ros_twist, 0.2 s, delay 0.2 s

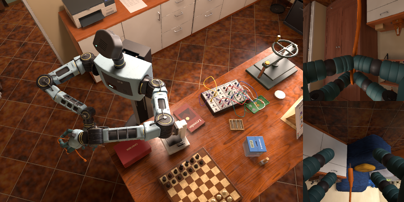R 472 -28 1001, 61 21 -77, -33 94 0, 48, tips 19 -32 131, 19 32 131, -19 32 131, -19 -32 131. L 549 -8 1301, 28 -82 -50, 94 33 0, 0, tips 19 5 109, 19 -6 108, -19 -7 129, -19 6 129. Base. Camera 664 599 2265, -44 -30 -85, -47 88 -6

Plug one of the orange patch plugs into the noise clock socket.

right_twist: {linear: {x: 0.000, y: 0.000, z: 0.000}, angular: {x: 0.00, y: 0.00, z: 0.00}}
right_gripper: {position: 0.048}
right_thumb: {thumb_x: 0.000, thumb_y: 0.000, thumb_z: 0.000}
right_index: {index_x: 0.000, index_y: 0.000, index_z: 0.000}
right_middle: {middle_x: 0.000, middle_y: 0.000, middle_z: 0.000}
right_ring: {ring_x: 0.000, ring_y: 0.000, ring_z: 0.000}
left_twist: {linear: {x: 0.000, y: 0.000, z: 0.000}, angular: {x: 0.00, y: 0.00, z: 0.00}}
left_gripper: {position: 0.000}
left_thumb: {thumb_x: 0.000, thumb_y: 0.000, thumb_z: 0.000}
left_index: {index_x: 0.000, index_y: 0.000, index_z: 0.000}
left_middle: {middle_x: 0.000, middle_y: 0.000, middle_z: 0.000}
left_ring: {ring_x: 0.000, ring_y: 0.000, ring_z: 0.000}
cmd_vel: {linear: {x: 0.000, y: 0.000}, angular: {z: 0.00}}
